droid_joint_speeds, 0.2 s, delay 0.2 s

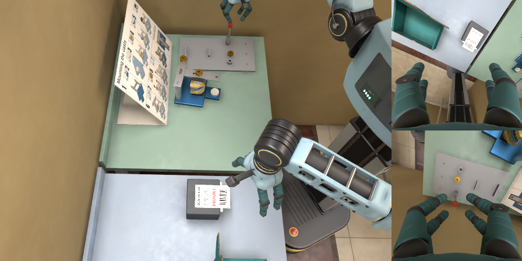R joints 7 134 -71 102 -33 41 143, 188 -625 216, -1 1 -100, 98 -22 -1, 33, tips 18 -25 131, 19 25 131, -19 24 131, -19 -24 131. L joints 109 13 -94 70 -73 97 -33, 519 32 386, 0 0 -100, 0 -100 0, 112, tips 19 66 131, 19 -66 131, -19 -66 131, -19 66 131. Torso joints 851. Camera 774 197 1139, -22 -42 -88, -90 43 2

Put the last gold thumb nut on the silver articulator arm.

[-0.32, -0.57, 0.11, -0.29, -0.14, -0.34, 0.10, 0.70, 0.000, 0.000, 0.000, 0.000, 0.000, 0.000, 0.000, 0.000, 0.000, 0.000, 0.000, 0.000, 0.00, 0.00, 0.00, 0.00, 0.00, 0.00, 0.00, 0.00, 0.000, 0.000, 0.000, 0.000, 0.000, 0.000, 0.000, 0.000, 0.000, 0.000, 0.000, 0.000, 0.000]
